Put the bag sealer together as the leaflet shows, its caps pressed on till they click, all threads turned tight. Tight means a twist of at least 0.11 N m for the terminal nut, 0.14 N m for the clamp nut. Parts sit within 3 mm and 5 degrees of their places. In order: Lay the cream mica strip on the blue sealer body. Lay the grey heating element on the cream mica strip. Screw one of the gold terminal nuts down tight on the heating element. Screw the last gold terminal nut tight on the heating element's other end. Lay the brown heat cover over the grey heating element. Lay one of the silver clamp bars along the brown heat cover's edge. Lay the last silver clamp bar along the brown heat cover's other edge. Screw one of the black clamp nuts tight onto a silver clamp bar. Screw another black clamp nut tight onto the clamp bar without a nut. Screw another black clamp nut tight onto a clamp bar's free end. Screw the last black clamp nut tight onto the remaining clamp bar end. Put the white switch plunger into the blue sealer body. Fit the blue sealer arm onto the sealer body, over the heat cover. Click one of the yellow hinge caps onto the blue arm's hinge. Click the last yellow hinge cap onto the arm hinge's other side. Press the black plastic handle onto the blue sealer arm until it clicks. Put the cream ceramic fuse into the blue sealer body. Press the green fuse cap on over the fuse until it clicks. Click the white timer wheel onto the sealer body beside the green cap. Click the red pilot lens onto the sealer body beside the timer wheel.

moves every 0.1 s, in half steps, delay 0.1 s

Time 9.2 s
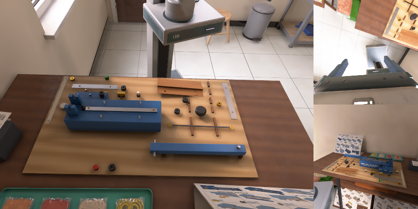C551 R612579441501600500408500460110e544498493

hold
B502500495
B508500483
B516500466
R498502494 B524499449
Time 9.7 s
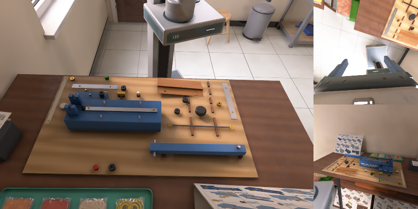C551 R610579435501600499407500464110e544498489

B529498437
B533498430
B534498430
B533498432
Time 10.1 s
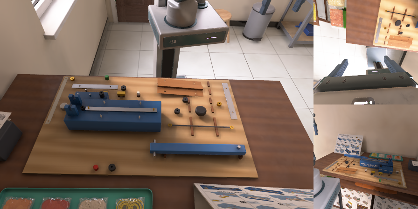C551 R596579406500600500402500482110e541498473

B529498438
B524499449
B517499465
B509500482
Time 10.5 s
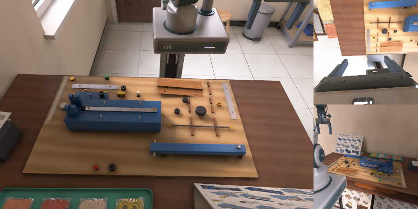C551 R581579386500600500400500498110e537498460

R502498504
hold
hold
hold
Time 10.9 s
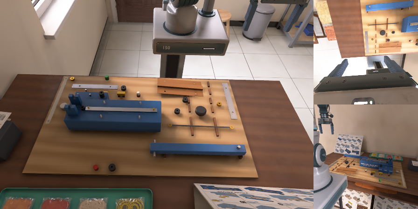C551 R580579386500600500400500498110e537498460

hold
hold
R480508501500500500460
R454516502500500500460
R422526502500500500460
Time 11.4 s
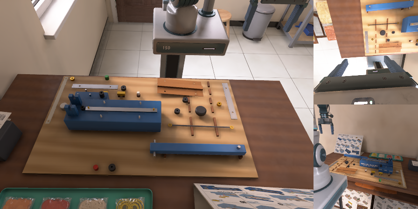C551 R577581386500600500400500498084e536498461

R400534503500500500460
R384540505500500500465
R378542504
R376542504
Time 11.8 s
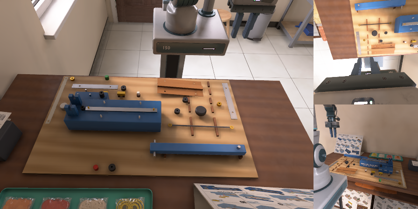C551 R556588386501600499400501498024e532497466

R376544504
R376544504
R376542504
R376542504
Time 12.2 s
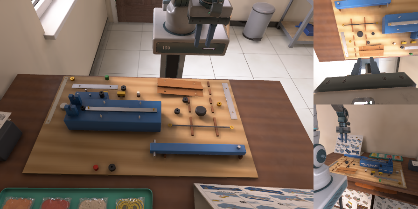C551 R530597387501600499400501498024e528497464

R376544504
R378544504
R378544504
R376542502500502502500
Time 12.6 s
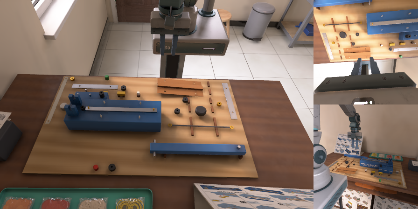C551 R503606387500600499400500498024e524499456

R374542502
R376544504
R376544504
R376544504
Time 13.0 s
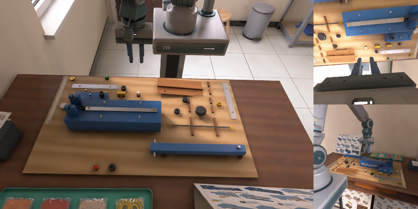C551 R477616388500600500400500499024e515503443

R376544504
R378544504
R378542502
R376542502
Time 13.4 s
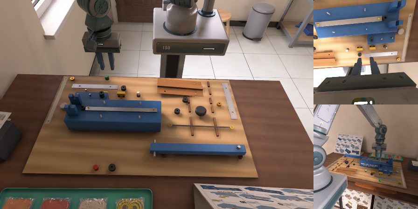C551 R451625388500600500400500499024e500512433

R376544504
R376544504
R378542502
R382540502
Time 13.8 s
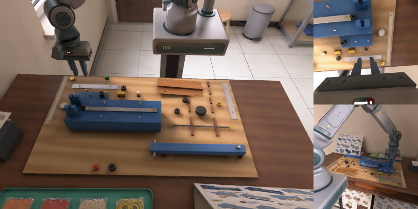C551 R424634389500600500400500499024e482525427

R392540503500502500500
R418542502
R448544500
R476546499
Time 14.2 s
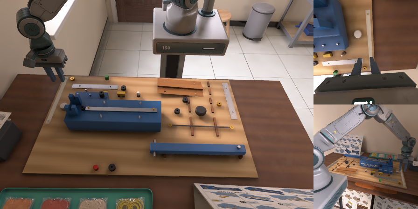C551 R404643389500600500400500500024e469539425

R494544498
R502530498
hold
R500500500
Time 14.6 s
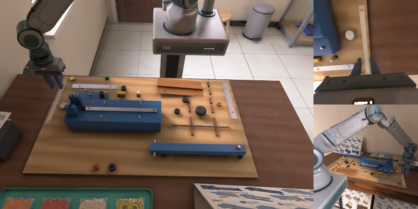C551 R402651389500600500400500500024e467543424

hold
R500502500
R500514500
R498528500498500500500
R496530500
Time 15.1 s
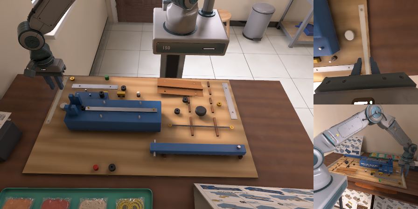C551 R402653389500600500400500500024e466544424

R498524500
R500518500
R500514500
R500510500
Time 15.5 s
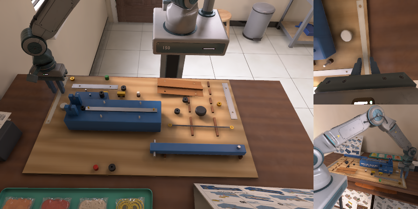C551 R402658389500600499400500500024e464547423

R500506500
R502508500
R500508500
hold
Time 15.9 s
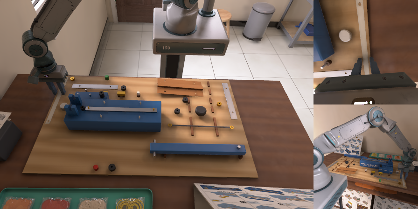C551 R402659389500600499400500500024e464548423

hold
R500502500
R500500500
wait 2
R500500500500500500483
hold
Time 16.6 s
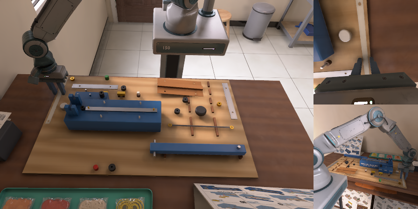C551 R402659389500600499400500500014e464548423

hold
hold
R502490498e508494494
R502472498
R516450493500510500500
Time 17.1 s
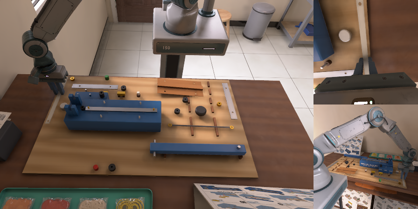C551 R402658389500600499400500500015e465546422

R543436484500524500500
R567426471500538500500
R582422464502548500500
R586420462502552500500
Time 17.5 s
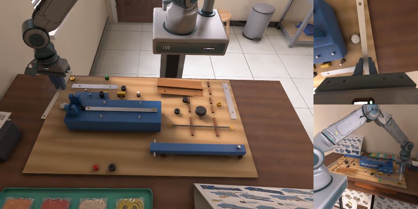C551 R412644385499600499402499520015e478534421

R588422462500552498500
R586434464500550498500
R580456468500548498500
R584478464500550498500
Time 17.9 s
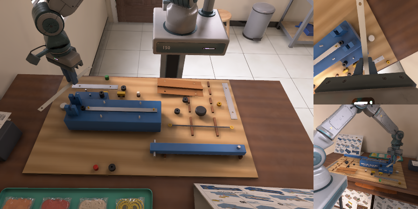C551 R430629377499600499416500554015e494524420

R598494457500558500500
R612500451502566500500
R618502449502570500500
R612502451500568500500e587500478
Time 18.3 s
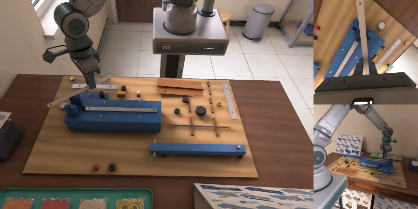C551 R452628368499600500447500585015e511521416

R606502453500564500500
R592510458500556498500
R570526469500542498500
R543540482500528500500
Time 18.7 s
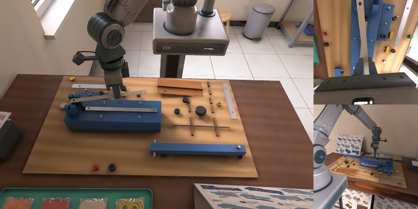C551 R473629359500600500488500599015e525523412

R525544489500516500500
R514536495498508500500
R504518498
hold
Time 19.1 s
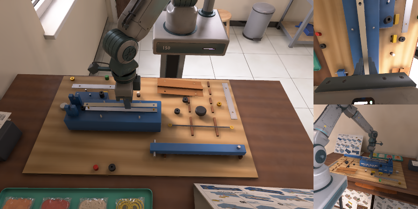C551 R478637357500600499499501600015e527526409

hold
R500500500
R500502500
R500506500502502500500
R498510500
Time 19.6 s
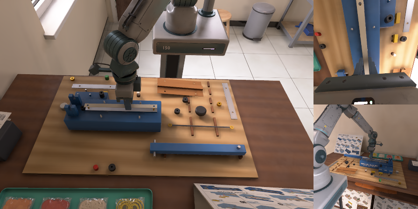C551 R478638357500600499499501600015e527526409

R498510498
R500508500
R500508500
R500510500
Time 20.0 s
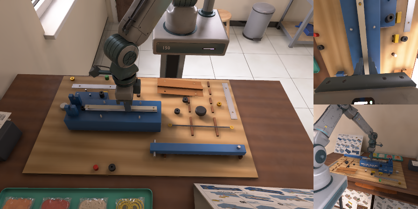C551 R478640357500600500500500600015e526527407

R500510500
R500508500
R500506500
R500504500
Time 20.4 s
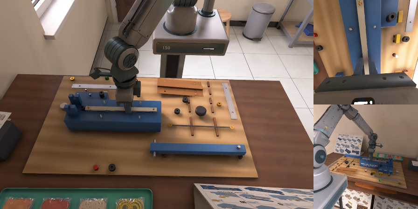C551 R478642357500600500500500600015e526528407

hold
hold
R500500500500500500510
hold
hold
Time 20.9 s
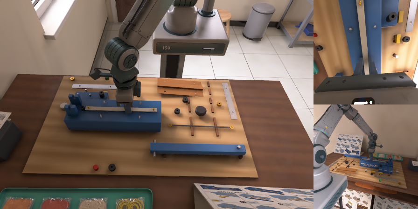C551 R478642357499600500500500600025e526528407

hold
R502490500
R502472500
R514464499
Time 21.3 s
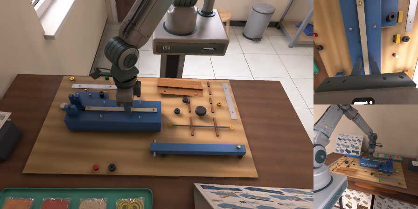C551 R478639357499600500500500600025e526527408

R534470498
R562482495500500500494
R590488492
R611496489
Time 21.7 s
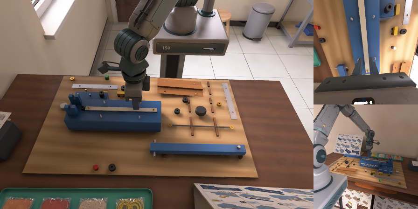C551 R490635356500600500500500600019e534523412

R619506488
R621518488500502500500
R619530490
R617536489
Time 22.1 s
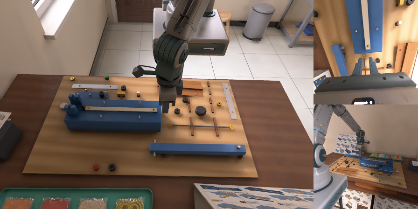C551 R515638354499600499500501600019e547523414

R617536489e566522499
R615534489
R609532491
R590528492
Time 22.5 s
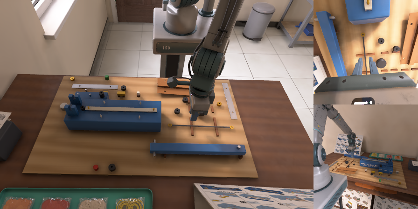C551 R539645352499600500500500600019e560528414

R566520493
R540512496
hold
R502500500
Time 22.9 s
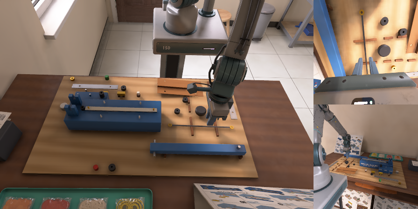C551 R549648351499600500500500600019e565530415

hold
R500500500
R500508500
R500524500
R500532500
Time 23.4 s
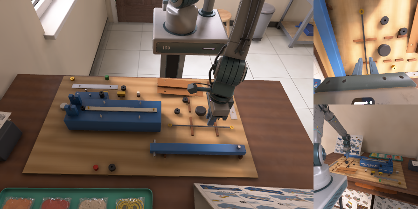C551 R549649352500600499500501600019e565531414

R500530500
R500522500
R500516500
R500512500
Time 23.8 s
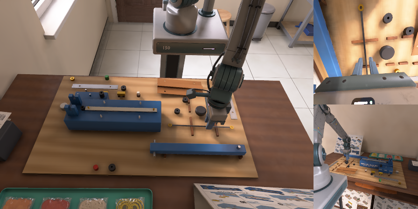C551 R549655352500600500500500600019e565534411

R500508500
R500506500
R500504500
R498502500
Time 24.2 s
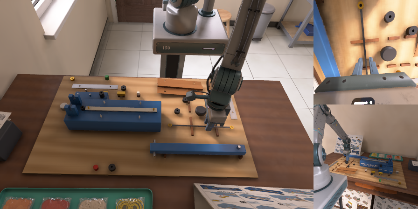C551 R549657351500600500500500600019e565535410

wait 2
R500500500
hold
R500500500500502500481
hold
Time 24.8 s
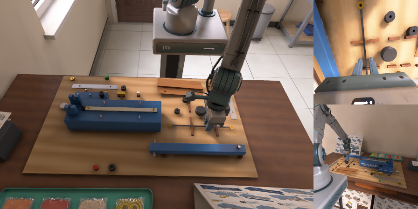C551 R549657351500600500500500600018e565535410

R500500500500500500500
hold
R500490500
R498474500
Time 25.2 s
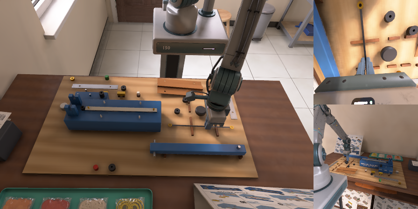C551 R549657351500600500501500600004e565535411

R492448502
R482424503
R470418503
R458430504
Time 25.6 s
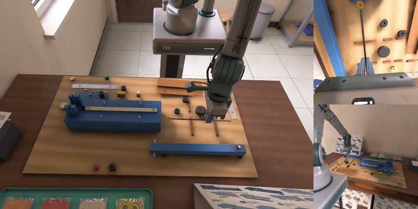C551 R546643352500600499501501600004e562527417

R440448505
R420466508
R397482509
R385494511500498500500
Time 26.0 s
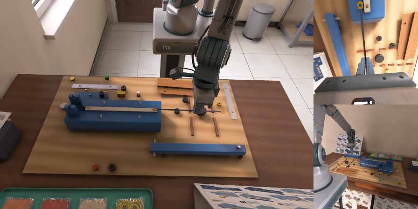C551 R529635353500600499501501600004e554522418

R379500510
R377502510e445506477
R375502512
R377502512
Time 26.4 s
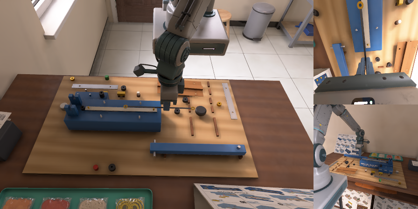C551 R504635355500600499500501600004e541522414

R381502510
R391502511
R414506508500498502500
R444512505
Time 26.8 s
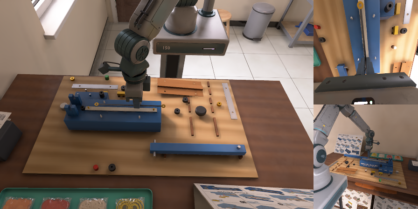C551 R481636357500600500500500600004e529525410

R470512503
hold
hold
R500500500
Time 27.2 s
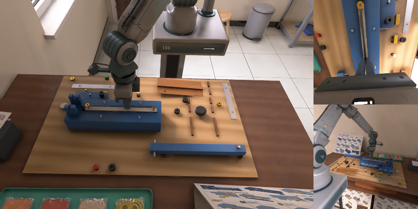C551 R477637357499600499499501600004e526526408

hold
R500504500
R500506500
R500510500
R500510500
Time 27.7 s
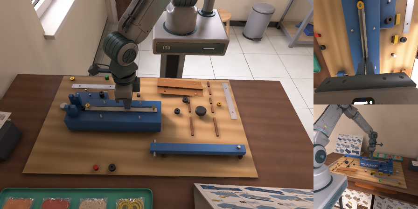C551 R477638357499600500499500600004e526527408

R500508500
R500508500
R500508500
R500508500
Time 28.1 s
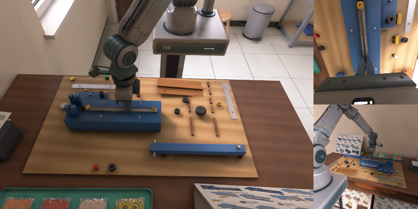C551 R477640357499600500499500600004e526528407

R502506500
R502504500
R500504500
hold
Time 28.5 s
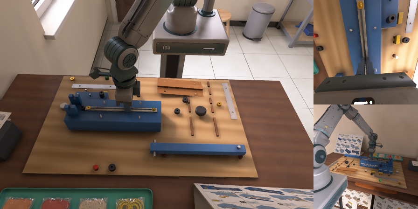C551 R477641357499600499499501600004e526528407

hold
R500502500500500500510
R500502500500500500509
hold
hold
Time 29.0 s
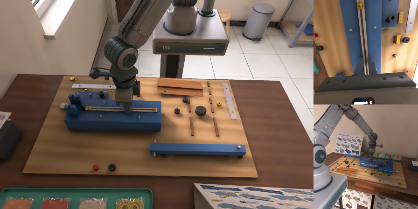C551 R477641357499600499499501600013e526528407

R498492500
R498476502
R490466508500496500500
R477472519500492500500
R452484538500484500519
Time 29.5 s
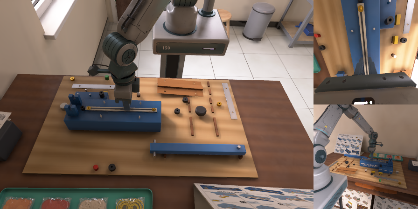C551 R476637358499600499497501600013e525525410

R431492555500474500500
R415496568500468500500
R406500574500464500500
R404502576500464500500
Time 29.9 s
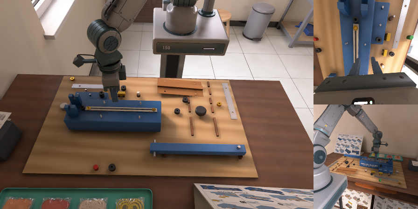C551 R461635370499600499478500598032e513522415

R404504576500464500500
R404512576502464500500
R404522576502464500500e427516517
R406530574500464500500e425522517
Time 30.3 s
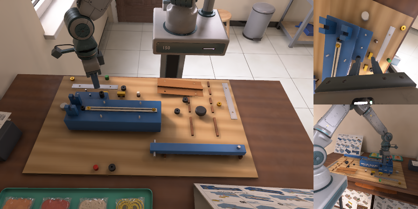C551 R440637386499600500453500588032e497523419

R408534574500466500500
R409532572500466500500
R411530570500466500500
R425530559500472500500
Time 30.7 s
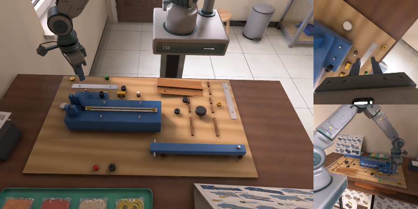C551 R420644401500600500432500574032e481528425

R446530544500480500500
R469534527500488502500
R485540511500494502500
R498534504
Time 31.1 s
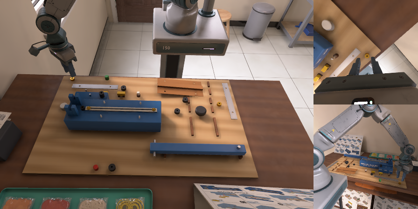C551 R410651409500600500423500564032e472534427

R500518498
hold
hold
hold
